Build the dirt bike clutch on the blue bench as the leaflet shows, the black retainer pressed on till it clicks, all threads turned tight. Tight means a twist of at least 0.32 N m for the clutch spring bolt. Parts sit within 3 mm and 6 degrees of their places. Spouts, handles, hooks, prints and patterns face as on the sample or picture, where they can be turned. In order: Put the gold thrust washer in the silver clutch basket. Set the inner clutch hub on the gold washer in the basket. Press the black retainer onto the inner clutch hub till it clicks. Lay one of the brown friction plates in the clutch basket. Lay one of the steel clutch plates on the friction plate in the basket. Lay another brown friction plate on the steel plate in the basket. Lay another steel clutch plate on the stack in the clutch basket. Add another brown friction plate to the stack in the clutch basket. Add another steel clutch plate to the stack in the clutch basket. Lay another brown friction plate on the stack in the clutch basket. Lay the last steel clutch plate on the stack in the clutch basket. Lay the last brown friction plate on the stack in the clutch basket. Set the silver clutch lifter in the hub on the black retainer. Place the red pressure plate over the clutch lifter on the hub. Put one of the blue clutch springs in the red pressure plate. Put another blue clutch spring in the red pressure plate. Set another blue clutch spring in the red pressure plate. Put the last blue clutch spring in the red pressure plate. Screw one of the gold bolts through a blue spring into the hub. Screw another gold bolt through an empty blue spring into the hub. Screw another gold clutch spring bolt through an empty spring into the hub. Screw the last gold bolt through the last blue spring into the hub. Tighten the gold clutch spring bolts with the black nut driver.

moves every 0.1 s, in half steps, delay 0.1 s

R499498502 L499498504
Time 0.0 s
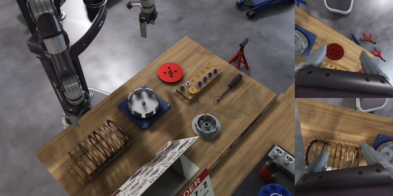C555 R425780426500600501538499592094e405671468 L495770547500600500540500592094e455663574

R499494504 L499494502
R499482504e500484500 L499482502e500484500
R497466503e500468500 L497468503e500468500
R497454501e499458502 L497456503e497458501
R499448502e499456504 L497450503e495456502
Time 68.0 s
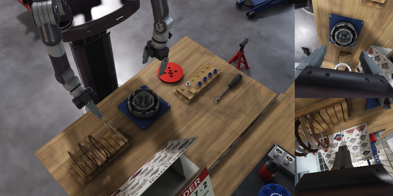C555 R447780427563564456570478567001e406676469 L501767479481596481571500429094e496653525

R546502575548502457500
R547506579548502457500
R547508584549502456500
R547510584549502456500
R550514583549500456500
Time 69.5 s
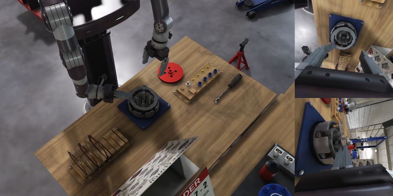C555 R475806468598518496518402499001e419727465 L501767479481596481571500429094e496653525

hold
hold
R499502502499496497500
R500506500499492497500
R499508497499494497500
R498508499
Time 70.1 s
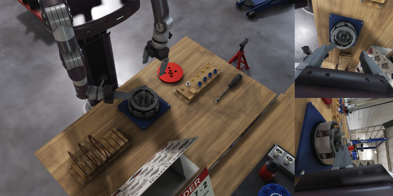C555 R475808468598517500517402500001e418729464 L501767479481596481571500429094e496653525

R499510502
R501510503
R501508503
R499508502
hold
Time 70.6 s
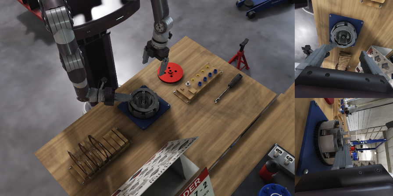C555 R475811468599517500517401500001e418732465 L501767479481596481571500429094e496653525

hold
R499498504
hold
hold
R499498502500500500511
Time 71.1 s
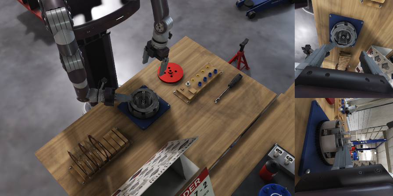C555 R475811468599517500517401500001e418733465 L501767479481596481571500429094e496653525

hold
hold
hold
R487496502
R472494501
R467492503
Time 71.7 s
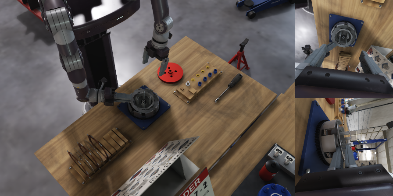C555 R473811468599517500517401500012e415732464 L501767479481596481571500429094e496653525

R470492502
R482494502
hold
R499498502
hold
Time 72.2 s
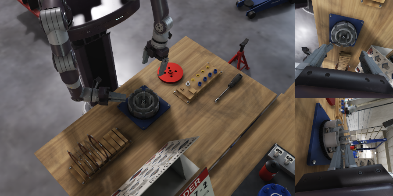C555 R468810468599517500517401500012e411731463 L501767479481596481571500429094e496653525

R496498501
R479492495492500504500
R458482486482502511500
R437476468466506520500
R423476452450508529503
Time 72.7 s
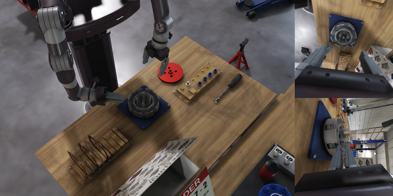C555 R461807465597522497522403509012e403724460 L501767479481596481571500429094e496653525

R418476442441508535500
R422476437441508537500
R425478428439508536500e456440519 Le499500502
R430482421439508536500
R437488413439510536500
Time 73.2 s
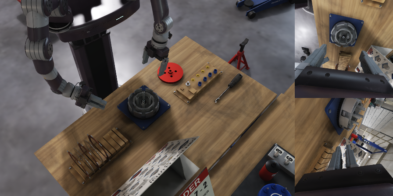C555 R440801447586542471551432553015e388707462 L501767479481596480571500429094e496653525

R444494405439510536503
R449496402441510537500
R451494403441510535500
R460494421450510529500
R471496442463508521500
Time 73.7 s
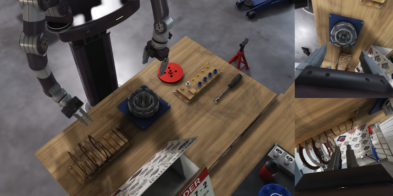C555 R427800421570542442568486572018e387708464 L501767479481596481571500429094e496653525

R485496470481504512500
hold
hold
hold
hold
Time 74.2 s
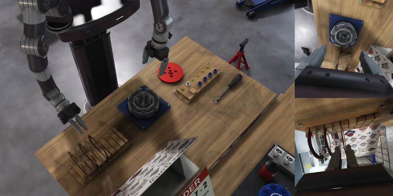C555 R424800415565539435570500571018e387709464 L501767479481596481571500429094e496653525

R510504491498502499497
R519510481498502499497
R522512480
R519510481500500500497
R512504489
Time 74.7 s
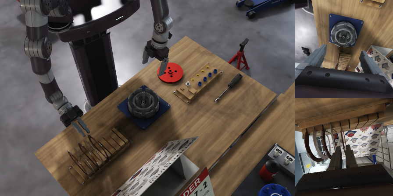C555 R428802411565538434571500570012e391713462 L501767479481596481571500429094e496653525

R506500496500500500488
R502498501
R501494503
R501478503
R499456502
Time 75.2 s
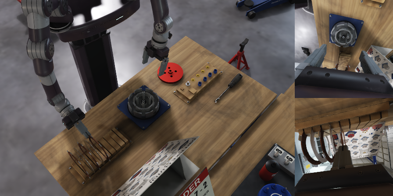C555 R429802410565538435571500570002e392711462 L501767479481596481571500429094e496653525

R499434502
R502420507501500498500
R517426525509498492500
R533442545522496484500
R548464563536494476500e516452514 Le499500502
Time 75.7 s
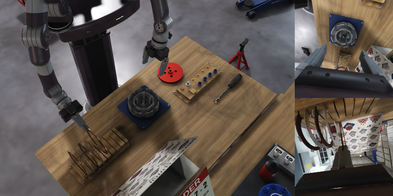C555 R431785413566540437571494570002e393693465 L501767479481596481571500429094e496653525

R558486577546492471500
R561496582551490469500
R562498583552490467500
R560502584551490469500
R560502584551490469500
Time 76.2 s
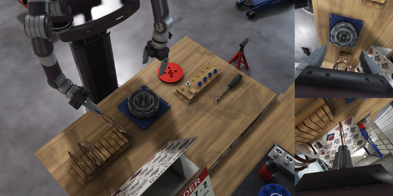C555 R446782433580544460559447561002e399689465 L501767479481596481571500429094e496654526

R561506587553490468500
R562508585553492468500
R562514585551492469500
R561524580551492469500
R560544571548492470500
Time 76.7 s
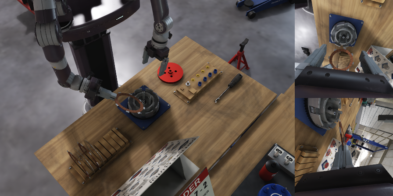C555 R464786457594532488534409525002e409700462 L501767479481596480571500429094e496654526

R556560559546492471500
R542566544535494478500
R526566530523496489500
R512556519510498495500
R504542512
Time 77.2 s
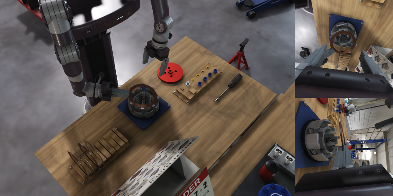C555 R474802467598518500518402501002e417724464 L501767479481596481571500429094e496653526

R500524506
hold
hold
hold
R499502502
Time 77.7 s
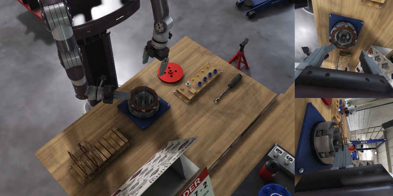C555 R474806468598518500518402500002e417727465 L501767479481596481571500429094e496654526

R499506502
R497508501
R497508501499500502500
R499510502
R499510502
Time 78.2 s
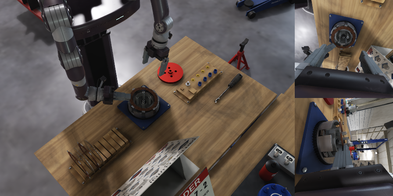C555 R474809468598519500519402500002e417730465 L501767479481596481571500429094e496654526

R499510502
R499508504
R499504502
hold
hold
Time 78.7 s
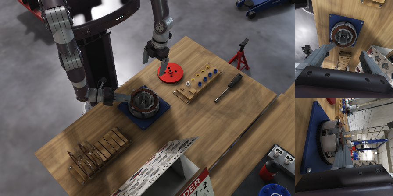C555 R474811468598519500519402500002e417732465 L501767479481596481571500429094e496654526

R499498502500500500510
hold
hold
hold
R484496503
R470492502
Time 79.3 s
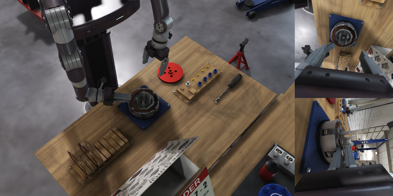C555 R472810468598519500519402500012e415731465 L501767479481596481571500429094e496654526

R459488503
R453484501496500501500
R440478484485500512500
R430472463471498522503
R423468446460498531500
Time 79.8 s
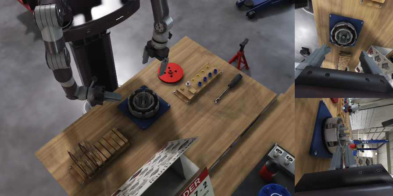C555 R458806464596526497526404511015e401722460 L501767479481596481571500429094e496654526

R422468437453498539500
R423470429452498543500
R425472423452498543500
R432476415450498540500e480430523 Le499500502
R436482408450500542500
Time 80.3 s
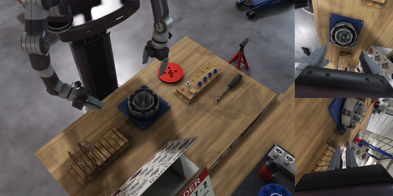C555 R438799443582553480555433549015e390699461 L501767479481596481571500429094e496654526

R443486400450500542500
R450488394450500542503
R454490393450500542500
R459492399453500539500
R467492419462500531500
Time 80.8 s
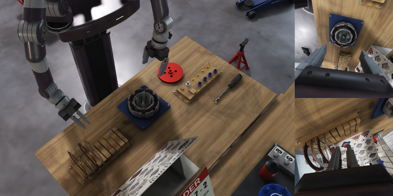C555 R425796415561564453570484570018e391693464 L501767479481596481571500429094e496654526

R476492445473500523500
R486492472
R496494492494502504500
hold
R501498503
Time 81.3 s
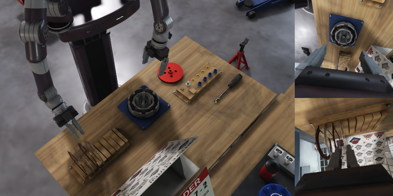C555 R422795408555563445571500570018e391694465 L501767479481596481571500429094e496654526

R502500501500500500497
R508508494
R515516486
R518520483
R518518485499500502497
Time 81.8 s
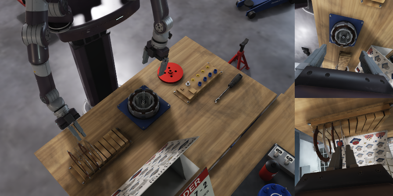C555 R425799405555563445571500571015e393698463 L501767479481596481571500429094e496654526

R511510491
R505502498500500500488
hold
R499494504
R499476504
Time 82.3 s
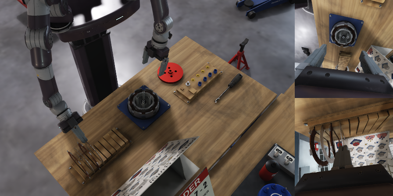C555 R426800403555564445571500571001e394699462 L501767479481596481571500429094e496654526

R501452503
R501430503
R504418508503500499500
R520426528512500489500e507436523 Le499500502
R539448553522500480500
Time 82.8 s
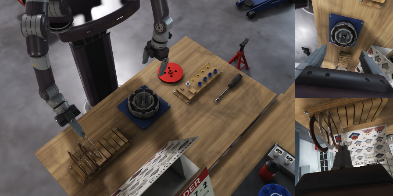C555 R428783406556564448571495570001e395684466 L501767479481596481571500429094e496654526

R551474573531502471500
R561492582540502465500
R564500585543500462500
R562504589543500460500
R564504592543502460500
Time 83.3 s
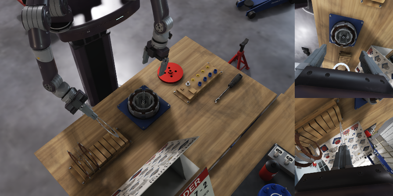C555 R443781427574560469564451559001e398680465 L501767479481596481571500429094e496654526

R563504594543502462500
R563506594543500462500
R565510594543500462500
R566514592545502462500
R564522590543502462500e540580501 Le499500497
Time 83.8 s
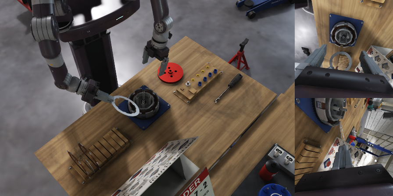C555 R460784451590541488543415530001e405692463 L501767479481596481571500429094e496654526

R562542583540500463500
R558560571539500467500
R547568554531502472500
R531570538521502482500
R516558522511500491500
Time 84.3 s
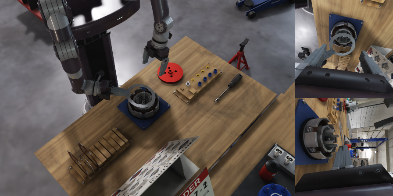C555 R473800467598519496519402501001e417721466 L501767479481596480571500429094e496654526

R504544512503500497500
R500526506
hold
hold
hold
R500500500500498500500
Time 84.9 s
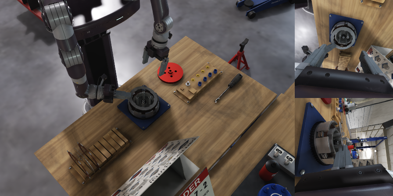C555 R474806469598518496518402500001e417728467 L501767479481596481571500429094e496654526

R501502498500496500500
R501506498500494500500
R501508498498494499500
R500508500
R499508502
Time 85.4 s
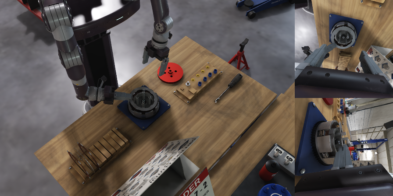C555 R475808468598518500518402501001e417730466 L501767479481596481571500429094e496654526

R499508502
R499510504
R499508502
hold
R499500502
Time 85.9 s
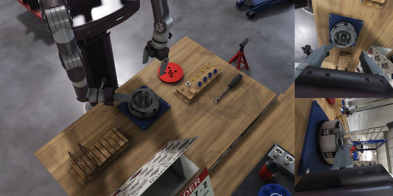C555 R475811468598518500518402501001e416732467 L501767479481596481571500429094e496654526

hold
hold
R499498502500500500511
hold
hold
hold
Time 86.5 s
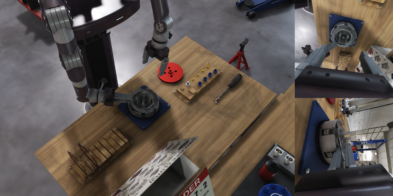C555 R475811468598518500518402501011e417732467 L501767479481596481571500429094e496654526

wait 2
R484496503
R469492504
R457490502
R450486498497500501500
R436480482484502509500
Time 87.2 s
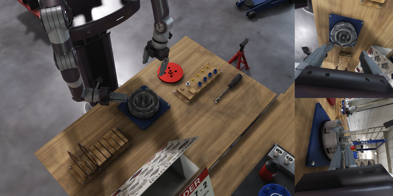C555 R466809467598518500518402501012e408730464 L501767479481596481571500429094e496654526

R422474463468506519503
R413474445455508525500
R410476435447508530500
R411478427444508534500e439434513 Le499500502
R413478421441508535500e449442520 Le499502504
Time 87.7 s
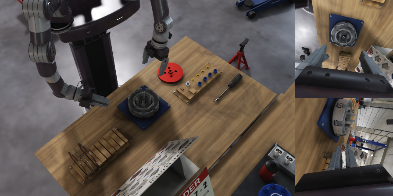C555 R443803451591536482541417538015e389713463 L501767479481596481571500429094e496654526

R420482413441508535500
R425488404441508535500
R432492396441510535503
R436496391441510535500
R440496391444510534500
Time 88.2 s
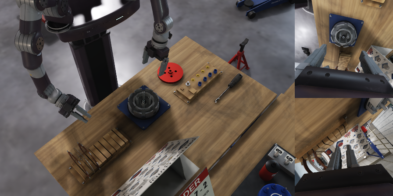C555 R424800425577544453563462568018e382707465 L501767479481596481571500429094e496654526

R443496396447510532500
R456496419455508525500
R470496445468506519500
R484496471483506511500
R494496492
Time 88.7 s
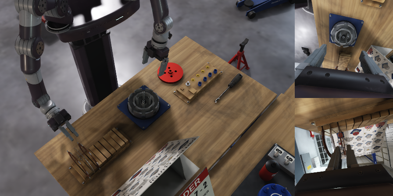C555 R414800406566538435571499571018e381712465 L501767479481596481571500429094e496654526

hold
hold
R510504491498500499497
R520508479498498499497
R524510479
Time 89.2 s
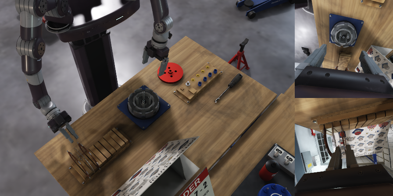C555 R416801403566538435571500571015e383714464 L501767479481596481571500429094e496654526

R521510482500500500497
R514506490
R505500498499500502488
R501498503
R499494502500502500500
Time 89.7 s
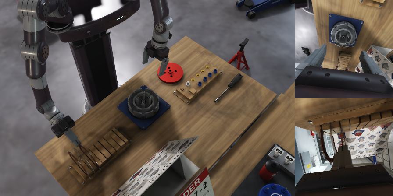C555 R420803400566538435570500571002e385716462 L501767479481596481571500429094e496654526

R499478502e504482508 Le500500500
R501456503500500500500
R501432503
R504420506501500498500
R519424525509498492500
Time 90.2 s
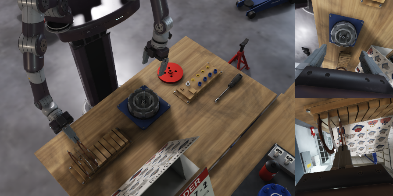C555 R420788401565539435571498570002e386703465 L501767479481596481571500429094e496654526

R537442547520496486500
R552466564532494479500
R560486578540492476500
R564494583543490473500
R566498584544492471500e520488503 Le499500502
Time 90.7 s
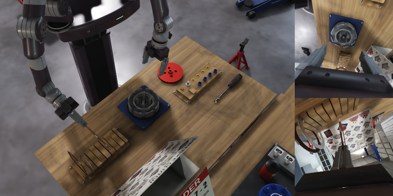C555 R432782417575544450565466568002e390691467 L501767479481596481571500429094e496654526

R566500584545492473500
R566500584545492473500
R566502586546492471500
R566504584544492471500
R566504584544492471500
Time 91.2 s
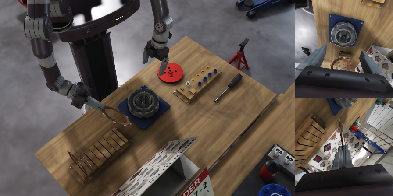C555 R450783440587541473549427548002e397692466 L501767479481596481571500429094e496654526

R564506583545492473500
R566512586545492473500
R566522584543492473500
R562542572543494473500 Le504498495
R556558559540494476500
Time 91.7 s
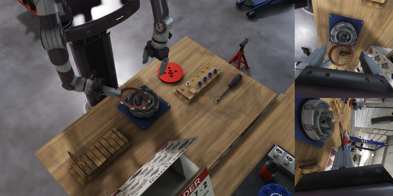C555 R467789461596526493526405515002e410706464 L501767479481596480571500429094e496654526

R542566544529496483500
R528564531518496489500
R514556520510498495500
R504544512
R500524506
